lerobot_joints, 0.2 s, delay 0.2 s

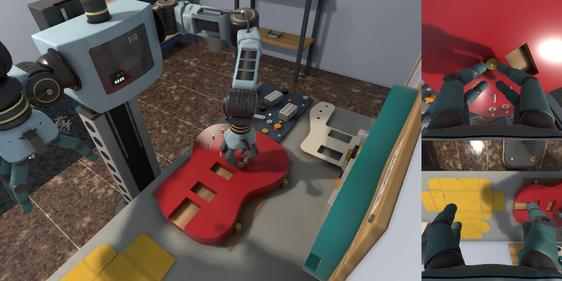R joints 0 108 28 114 -62 107 123, 354 -361 321, 0 0 -100, 0 100 0, 112, tips 19 -66 131, 19 66 131, -19 66 131, -19 -66 131. L joints 90 17 -100 81 -86 84 -62, 482 42 66, -7 5 -100, -59 -81 0, 16, tips 19 16 131, 19 -16 131, -19 -15 131, -19 15 131. Torso joints 680. Base. Camera 777 -415 684, -47 53 -71, 80 60 -7
{"right_j1.pos": -0.3, "right_j2.pos": 107.5, "right_j3.pos": 28.4, "right_j4.pos": 113.7, "right_j5.pos": -61.5, "right_j6.pos": 106.8, "right_j7.pos": 122.5, "right_grip.pos": 100, "right_thumb_x.pos": 18.6, "right_thumb_y.pos": -65.9, "right_thumb_z.pos": 131.1, "right_index_x.pos": 18.6, "right_index_y.pos": 65.8, "right_index_z.pos": 131.2, "right_middle_x.pos": -18.6, "right_middle_y.pos": 65.7, "right_middle_z.pos": 131.2, "right_ring_x.pos": -18.6, "right_ring_y.pos": -65.8, "right_ring_z.pos": 131.2, "left_j1.pos": 89.8, "left_j2.pos": 16.9, "left_j3.pos": -100.2, "left_j4.pos": 81.2, "left_j5.pos": -86.3, "left_j6.pos": 84.2, "left_j7.pos": -62.0, "left_grip.pos": 14, "left_thumb_x.pos": 18.5, "left_thumb_y.pos": 15.9, "left_thumb_z.pos": 130.8, "left_index_x.pos": 18.6, "left_index_y.pos": -15.9, "left_index_z.pos": 131.1, "left_middle_x.pos": -18.6, "left_middle_y.pos": -15.0, "left_middle_z.pos": 130.7, "left_ring_x.pos": -18.6, "left_ring_y.pos": 15.1, "left_ring_z.pos": 131.0, "t1.pos": 680.1, "forward.pos": 0.0, "left.pos": 0.0, "turn_left.pos": 0.0}

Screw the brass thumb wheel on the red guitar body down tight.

{"right_j1.pos": -0.3, "right_j2.pos": 107.5, "right_j3.pos": 28.3, "right_j4.pos": 113.8, "right_j5.pos": -61.6, "right_j6.pos": 106.7, "right_j7.pos": 122.5, "right_grip.pos": 100, "right_thumb_x.pos": 18.6, "right_thumb_y.pos": -65.8, "right_thumb_z.pos": 131.2, "right_index_x.pos": 18.6, "right_index_y.pos": 65.7, "right_index_z.pos": 131.2, "right_middle_x.pos": -18.6, "right_middle_y.pos": 65.7, "right_middle_z.pos": 131.2, "right_ring_x.pos": -18.6, "right_ring_y.pos": -65.7, "right_ring_z.pos": 131.2, "left_j1.pos": 89.9, "left_j2.pos": 17.0, "left_j3.pos": -100.4, "left_j4.pos": 81.2, "left_j5.pos": -83.4, "left_j6.pos": 79.7, "left_j7.pos": -1.1, "left_grip.pos": 14, "left_thumb_x.pos": 18.5, "left_thumb_y.pos": 16.2, "left_thumb_z.pos": 130.9, "left_index_x.pos": 18.6, "left_index_y.pos": -15.3, "left_index_z.pos": 131.7, "left_middle_x.pos": -18.6, "left_middle_y.pos": -15.3, "left_middle_z.pos": 130.7, "left_ring_x.pos": -18.6, "left_ring_y.pos": 15.3, "left_ring_z.pos": 131.0, "t1.pos": 680.5, "forward.pos": 0.0, "left.pos": 0.0, "turn_left.pos": 0.0}
